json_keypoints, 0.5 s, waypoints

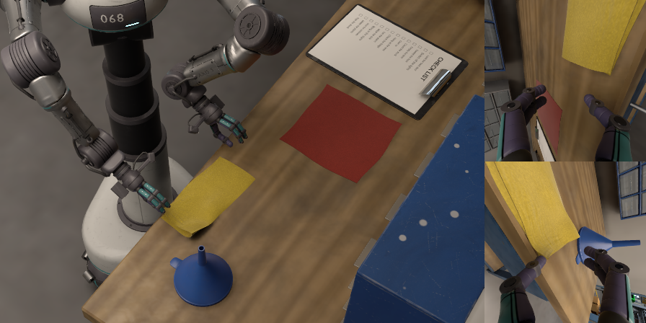R 451 26 939, 62 62 -49, 51 16 84, 43, tips 0 -28 96, 8 26 97, -8 26 96. L 315 204 943, 58 58 -57, -41 -40 -82, 42, tips 0 27 96, 8 -27 97, -8 -26 97. Camera 1336 5 2312, -57 12 -81, 19 98 1
{"right": {"points": [377.1, -47.9, 997.8, 435.1, 21.0, 912.5, 467.1, 31.1, 965.5], "thumb": [0.0, -27.7, 95.7], "index": [7.6, 26.3, 96.7], "middle": [-7.6, 26.4, 96.5]}, "left": {"points": [245.6, 134.3, 1011.8, 302.8, 191.1, 917.6, 328.1, 216.2, 968.8], "thumb": [0.0, 27.2, 95.6], "index": [7.6, -26.8, 96.8], "middle": [-7.6, -26.2, 97.0]}}

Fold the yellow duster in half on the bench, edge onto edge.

{"right": {"points": [343.7, -76.0, 1000.6, 396.3, 19.6, 942.0, 442.9, -19.5, 952.5], "thumb": [0.0, -27.3, 95.7], "index": [7.6, 26.5, 96.7], "middle": [-7.6, 26.5, 96.4]}, "left": {"points": [290.4, 147.4, 1066.9, 316.8, 174.2, 948.7, 354.2, 211.8, 982.3], "thumb": [0.0, 28.0, 95.3], "index": [7.6, -27.0, 96.1], "middle": [-7.6, -26.0, 97.1]}}
